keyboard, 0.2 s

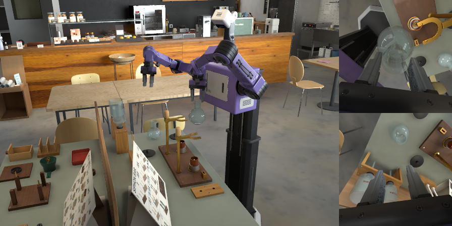R -153 531 1910, -7 99 -13, 86 0 -51, 42. L 156 565 1689, 0 100 -1, -95 0 30, 51. Base. Camera 917, -1 36 93, 100 2 0

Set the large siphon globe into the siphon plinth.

L> a15 f42 s5 e6 x10
